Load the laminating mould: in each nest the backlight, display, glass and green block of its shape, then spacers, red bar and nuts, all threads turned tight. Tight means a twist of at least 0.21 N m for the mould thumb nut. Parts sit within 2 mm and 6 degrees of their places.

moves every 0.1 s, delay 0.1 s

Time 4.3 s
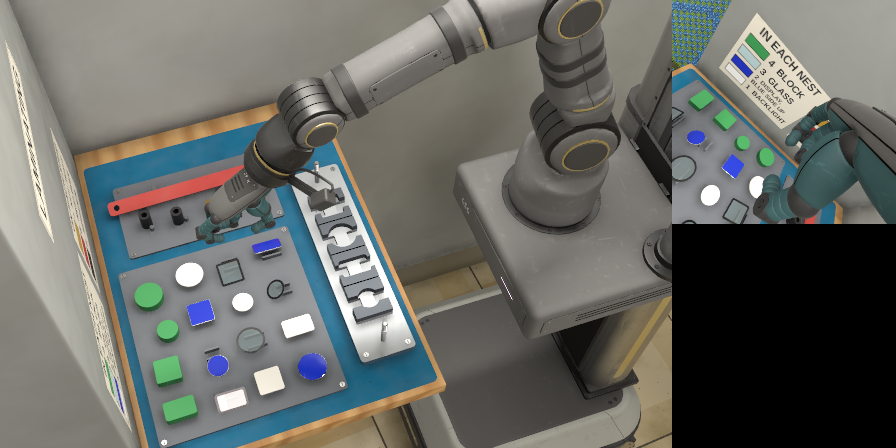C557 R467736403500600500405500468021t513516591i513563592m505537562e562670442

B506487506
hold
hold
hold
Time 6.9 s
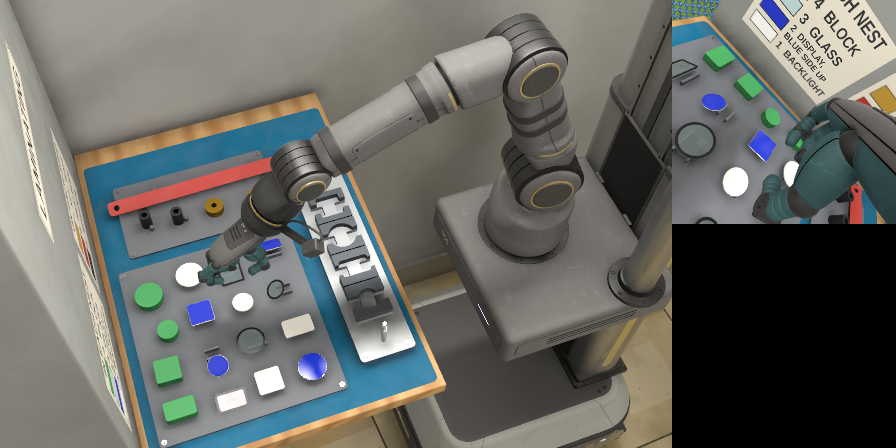C557 R466770404500600500406500467021t513516591i513563592m505537562e559702444

R500527500e500527500
R500526500e500527500
R500525500e501527500
R499521501e501527500
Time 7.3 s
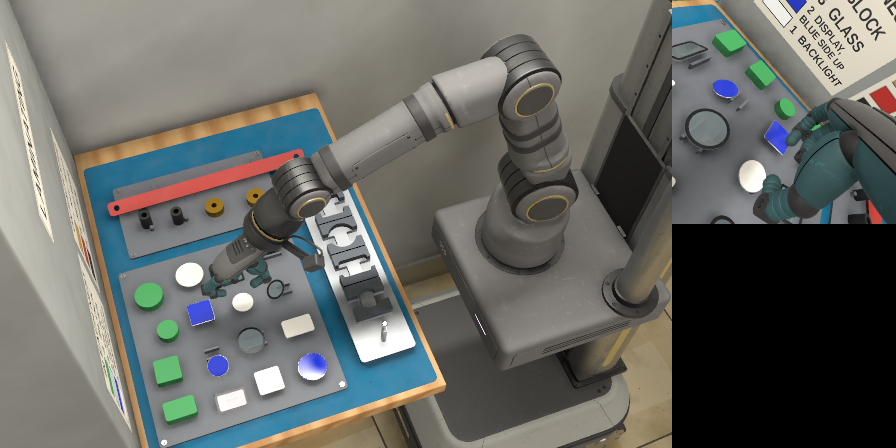C557 R466779403500600500406500467021t513516591i513563592m505537562e559711444

R499516501e502523500
R500509501
R500504500
hold
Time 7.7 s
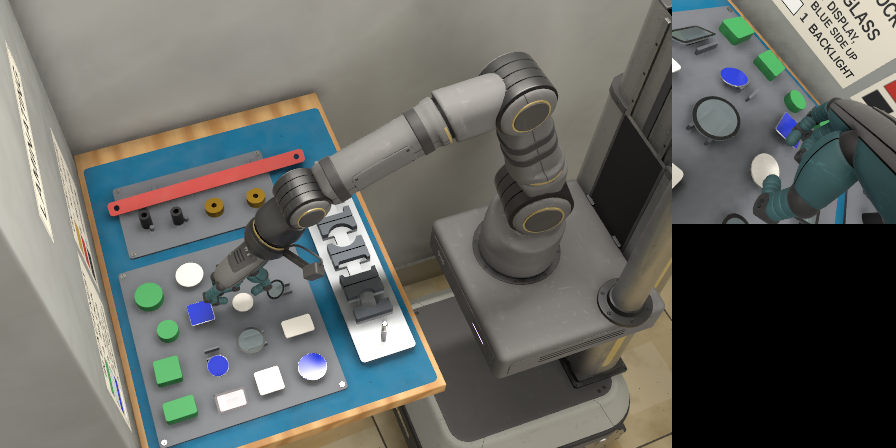C557 R466782404500600500406500467021t513516591i513563592m505537562e560717444

hold
R500504501
R501508503500500499500
R501512503
R501514502
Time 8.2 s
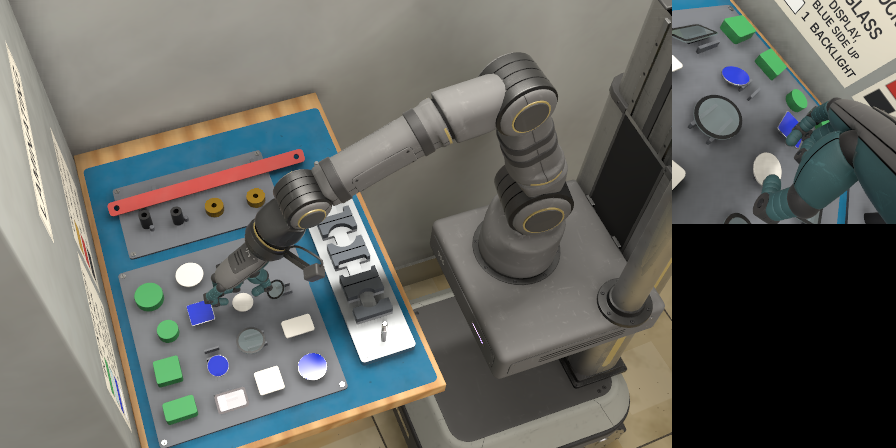C557 R466784404500600500406500467021t513516591i513563592m505537562e560717444

R500512501
R500508500
hold
R500502500
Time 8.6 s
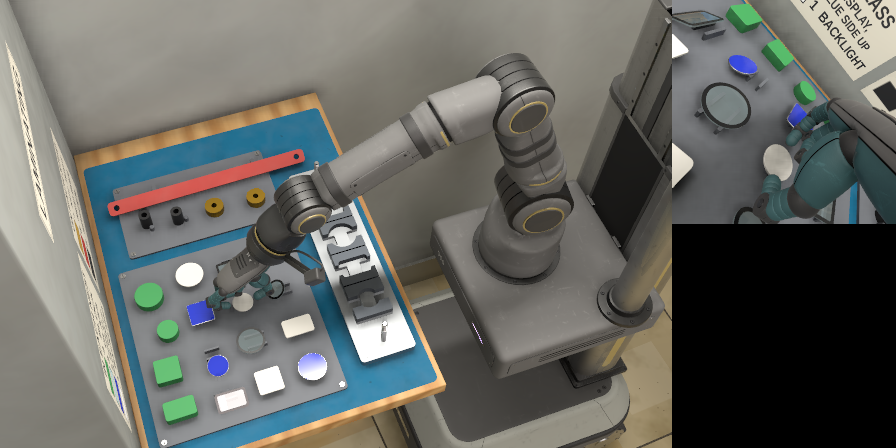C557 R466788404501600500406501467021t513516591i513563592m505537562e559717444

hold
Rt501505500i501495500
hold
Ri501495500
